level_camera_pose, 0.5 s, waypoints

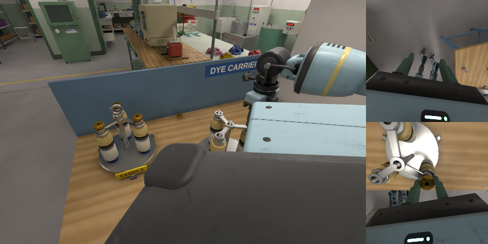R 251 354 459, 0 100 0, 82 0 57, 34. L -386 260 -191, 0 100 -1, 11 1 99, 64. Base. Head -66 38. Camera 576, 0 61 79, 100 0 0
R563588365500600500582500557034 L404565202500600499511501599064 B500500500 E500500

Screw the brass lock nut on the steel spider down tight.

R563589365499600500588501452000 L403565202
